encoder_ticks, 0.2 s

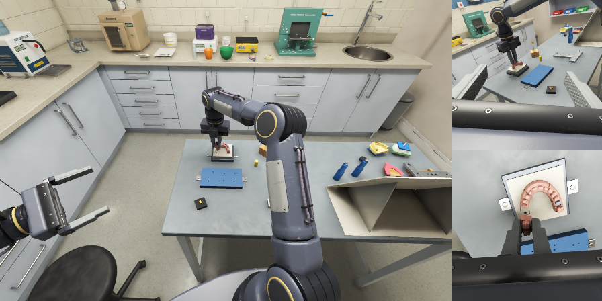R joints 0 50 6 56 -26 77 44, 620 -219 82, 0 -1 -100, -54 -84 1, 14. L joints 22 12 -5 115 67 84 30, 411 169 247, 27 -96 -7, -93 -24 -29, 110. Torso joints 506. Base. Camera 49 -30 643, 66 -27 -70, -38 -93 0
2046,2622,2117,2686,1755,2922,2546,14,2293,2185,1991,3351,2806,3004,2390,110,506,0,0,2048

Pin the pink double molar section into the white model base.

2052,2634,2120,2680,1756,2914,2532,0,2293,2186,1991,3351,2805,3005,2390,110,506,0,0,2048
